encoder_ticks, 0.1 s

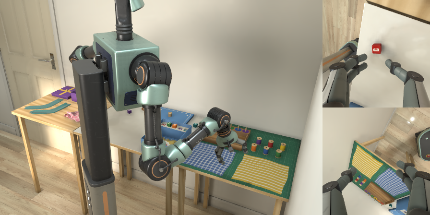R joints -11 12 128 10 -91 -153, 433 -268 1050, 42 0 -91, -85 34 -40, 92, tips 0 -55 146, 12 54 147, -12 54 147. L joints -54 60 55 118 -46 165, 4 647 861, -4 -20 -98, 61 77 -19, 41, tips 0 30 145, 12 -29 146, -12 -28 147. Torso joints 916. Base. Camera -313 -1114 1819, 38 81 -44, 91 -42 0
1919,2187,3500,2161,1018,309,92,0,-55,146,12,54,147,-12,54,147,1434,2727,2669,3392,1530,3927,41,0,30,145,12,-29,146,-12,-28,147,916,0,0,2048

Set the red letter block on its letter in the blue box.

1919,2187,3500,2161,1018,309,92,0,-55,146,12,54,147,-12,54,147,1442,2718,2647,3402,1524,3946,41,0,29,145,12,-29,146,-12,-29,147,916,0,0,2048
